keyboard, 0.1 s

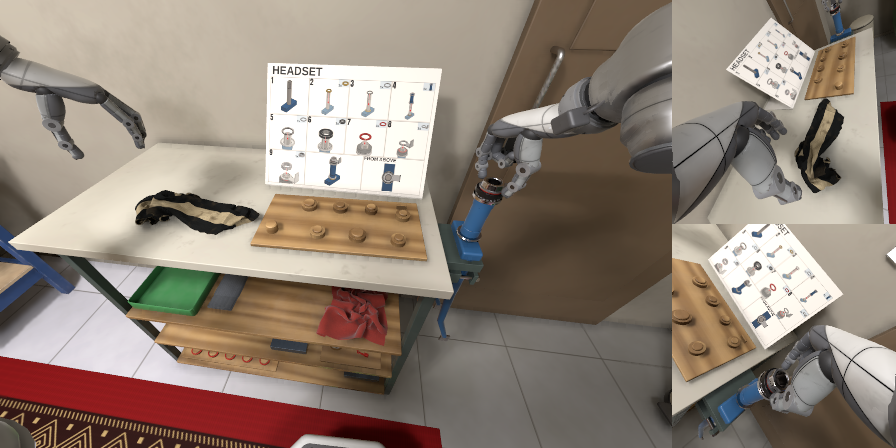R 280 242 383, 8 99 6, -29 -4 96, 26, tips 14 22 134, 16 80 135, 6 47 80, -11 43 71. L -435 214 458, 0 100 0, -82 0 -57, 81, tips 11 -2 134, 25 -100 136, 7 -100 135, -11 -100 131. Base. Head 5 42. Camera 391, 0 67 74, 100 0 0

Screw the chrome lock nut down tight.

R> x1 index 0 -1 0 L> x1
